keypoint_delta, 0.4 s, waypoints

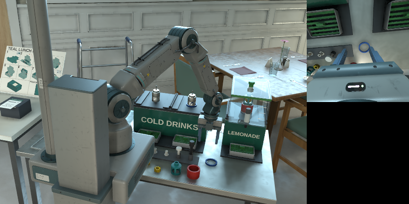R 289 815 1344, 0 100 0, 97 0 -26, 70. Base. Camera 1620, 1 42 91, 100 -3 0

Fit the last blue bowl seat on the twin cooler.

R519549459500499500499500499 B500500500
